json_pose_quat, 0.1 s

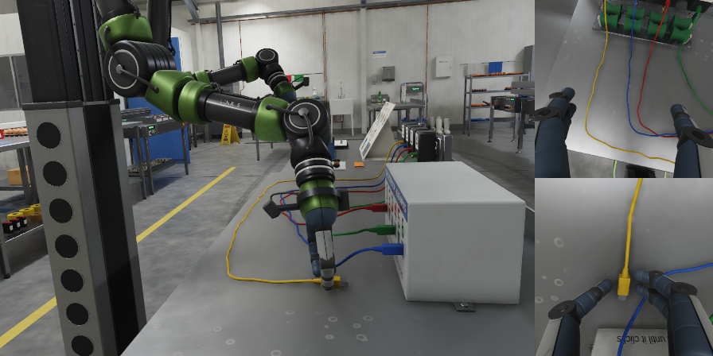R 530 -392 873, 6 3 -100, -14 99 2, 28, tips 0 -23 145, 12 22 146, -12 22 147. L 458 279 1047, 50 8 -87, 12 -99 -2, 126, tips 0 75 145, 12 -74 147, -12 -74 147. Base. Camera 555 -1018 1160, -17 96 -20, 99 16 -6
{"right": {"position": [0.530, -0.392, 0.873], "rotation": [0.033, -0.072, 0.997, 0.012], "gripper": 0.028, "thumb": [0.000, -0.023, 0.145], "index": [0.012, 0.022, 0.146], "middle": [-0.012, 0.022, 0.147]}, "left": {"position": [0.458, 0.279, 1.047], "rotation": [0.024, -0.964, -0.055, -0.258], "gripper": 0.126, "thumb": [0.000, 0.075, 0.145], "index": [0.012, -0.074, 0.147], "middle": [-0.012, -0.074, 0.147]}, "base": [0.000, 0.000, 0.000]}

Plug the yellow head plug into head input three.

{"right": {"position": [0.530, -0.392, 0.867], "rotation": [0.034, -0.072, 0.997, 0.013], "gripper": 0.020, "thumb": [0.000, -0.020, 0.145], "index": [0.012, 0.018, 0.146], "middle": [-0.012, 0.018, 0.147]}}
